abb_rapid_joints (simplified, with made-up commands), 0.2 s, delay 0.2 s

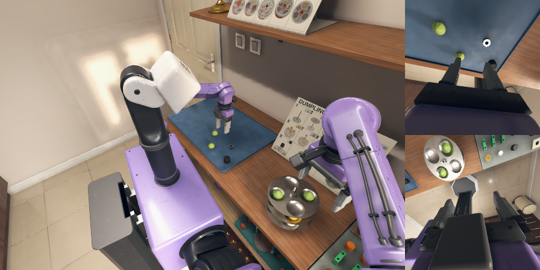R joints 152 54 67 112 0 -131 103, 369 -209 397, 0 0 -100, 0 -100 0, 94. L joints 132 77 44 108 68 107 6, 430 392 138, -13 -4 -99, 23 -97 1, 52. Torso joints 766. Base. Camera 22 -379 863, 27 71 -66, 90 -43 -10
T_ROB_R: MoveAbsJ [151.5,53.6,67.1,111.8,0.0,-130.6,103.4], v10, fine, tool0;
T_ROB_R: g_MoveTo 94.0;
T_ROB_L: MoveAbsJ [132.4,77.1,43.6,108.0,68.2,107.4,5.5], v10, fine, tool0;
T_ROB_L: g_MoveTo 52.4;
Set_torso [766.0];
Set_base [0.0,0.0,0.0];

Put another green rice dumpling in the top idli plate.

T_ROB_L: MoveAbsJ [129.7,82.1,39.1,94.9,65.8,101.2,-6.6], v300, fine, tool0;
